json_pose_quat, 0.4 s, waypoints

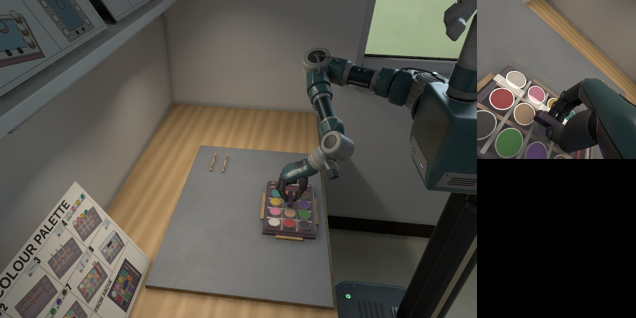R 416 -21 66, 5 0 -100, 100 1 5, 9, tips 14 34 124, 22 58 125, 6 58 125, -10 43 56, -22 41 51. Base. Camera 474 836 798, 10 -81 -57, -99 -13 1
{"arm": {"position": [0.416, -0.021, 0.066], "rotation": [0.016, 0.702, 0.712, 0.018], "gripper": 0.009, "thumb": [0.014, 0.034, 0.124], "index": [0.022, 0.058, 0.125], "middle": [0.006, 0.058, 0.125], "ring": [-0.010, 0.043, 0.056], "little": [-0.022, 0.041, 0.051]}, "base": [0.000, 0.000, 0.000]}

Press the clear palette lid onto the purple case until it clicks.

{"arm": {"position": [0.416, -0.022, 0.060], "rotation": [0.012, 0.702, 0.711, 0.014], "gripper": 0.000, "thumb": [0.019, 0.063, 0.112], "index": [0.021, 0.045, 0.119], "middle": [0.005, 0.046, 0.119], "ring": [-0.010, 0.043, 0.055], "little": [-0.021, 0.040, 0.052]}}
